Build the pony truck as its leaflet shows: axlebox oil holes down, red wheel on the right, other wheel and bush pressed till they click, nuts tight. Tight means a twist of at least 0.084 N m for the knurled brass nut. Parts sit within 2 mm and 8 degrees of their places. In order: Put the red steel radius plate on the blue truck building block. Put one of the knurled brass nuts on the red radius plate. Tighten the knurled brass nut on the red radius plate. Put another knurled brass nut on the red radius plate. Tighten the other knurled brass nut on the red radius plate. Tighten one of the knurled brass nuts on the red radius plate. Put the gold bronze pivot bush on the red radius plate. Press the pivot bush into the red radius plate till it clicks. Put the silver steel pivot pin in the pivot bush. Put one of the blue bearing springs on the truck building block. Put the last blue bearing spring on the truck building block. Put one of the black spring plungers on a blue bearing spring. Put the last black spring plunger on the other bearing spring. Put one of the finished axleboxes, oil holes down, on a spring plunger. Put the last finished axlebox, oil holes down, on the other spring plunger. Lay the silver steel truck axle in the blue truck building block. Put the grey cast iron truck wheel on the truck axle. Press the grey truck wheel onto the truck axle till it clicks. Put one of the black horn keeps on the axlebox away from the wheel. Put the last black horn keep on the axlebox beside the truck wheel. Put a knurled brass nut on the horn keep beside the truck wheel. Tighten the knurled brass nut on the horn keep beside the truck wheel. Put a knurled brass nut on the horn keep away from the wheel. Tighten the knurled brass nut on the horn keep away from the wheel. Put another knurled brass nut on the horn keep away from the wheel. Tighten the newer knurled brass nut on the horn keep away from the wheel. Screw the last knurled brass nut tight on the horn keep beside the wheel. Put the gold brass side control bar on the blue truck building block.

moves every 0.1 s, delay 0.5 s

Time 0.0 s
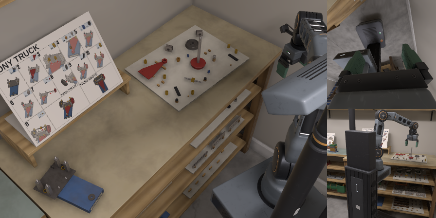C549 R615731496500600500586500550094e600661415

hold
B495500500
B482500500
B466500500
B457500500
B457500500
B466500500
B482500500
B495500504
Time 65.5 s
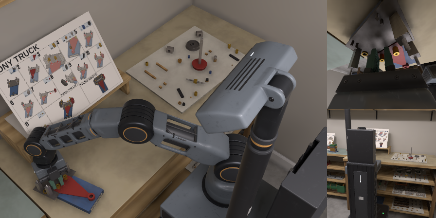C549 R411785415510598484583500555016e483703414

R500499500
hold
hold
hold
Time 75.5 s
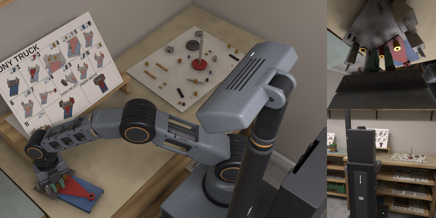C549 R412785411510598484584500555017e484701413

R502485505501483504500
R503491507502477506500
R504497508502473506500
R504499509502473506500
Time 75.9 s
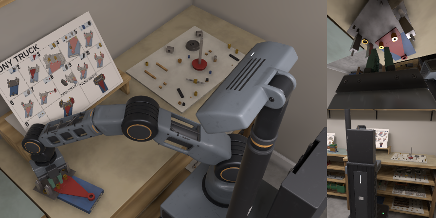C549 R412776411510598484582500557017e486698413

R504501509503473505500
R504501509504472505500
R504501508504472504500
R504502508504474504500
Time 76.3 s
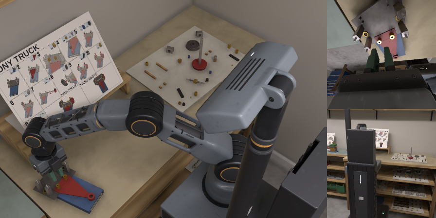C549 R413770414507599489563504577017e489693413

R504507508503478503500
R503511507502482502500
R502517505502489501500
R501521502501495501500
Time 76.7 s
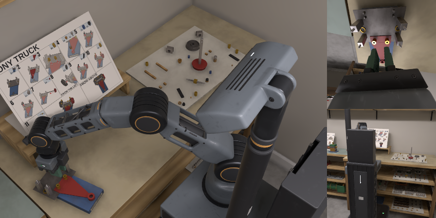C549 R415770417503600495527504596017e492689413

R500518500
R500512500500500500500
R500506501
hold
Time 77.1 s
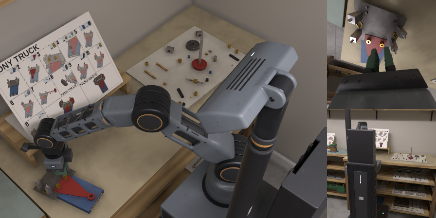C549 R416773420500600499499501600017e493688413

hold
hold
hold
R501501499
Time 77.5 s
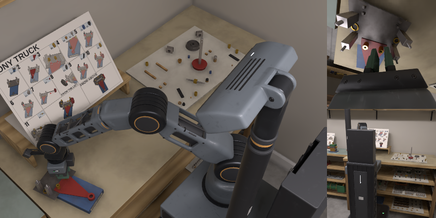C549 R417781421499600500495500600017e491690413

R501503499
R500507499
R500509499
R500508499
R501505500
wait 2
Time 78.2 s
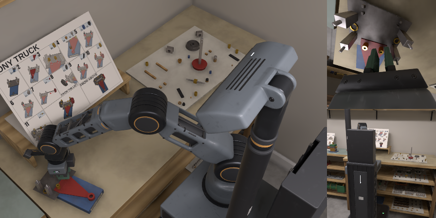C549 R417781421499600500495500600017e491690413

hold
R500500500500507500500
R500500500500514500500
R500500500500517500500
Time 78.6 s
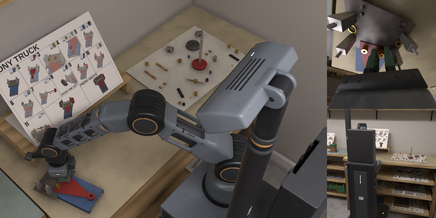C549 R417784420499600500495500600017e490692413

R500500499500516500500
R500500498500510500500
R501500496
R507499495
